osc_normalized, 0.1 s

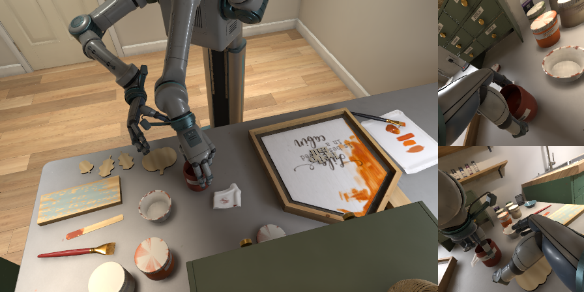R 544 146 111, 4 90 -44, 100 -1 7, 93, tips 15 -10 122, 21 103 119, 4 105 123, -13 105 119, -28 102 98. L 575 287 65, -1 0 -100, -47 -88 0, 85, tips 15 5 122, 24 -95 122, 6 -95 123, -8 -29 67, -17 -31 58. Camera 893 563 673, -54 -34 -77, -48 88 -4

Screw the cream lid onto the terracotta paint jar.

[0.027, 0.043, -0.035, 0.039, 0.016, -0.027, -1.00, 0.000, 0.000, 0.000, 0.000, 0.000, 0.000, 0.000, 0.000, 0.000, 0.000, 0.000, 0.000, 0.000, 0.000, 0.000, 0.000, 0.000, 0.065, 0.000, 0.000, 0.000, -1.00, -0.001, 0.044, 0.003, 0.000, -0.035, -0.012, 0.000, -0.055, 0.001, 0.000, 0.000, 0.000, 0.000, 0.000, 0.000]
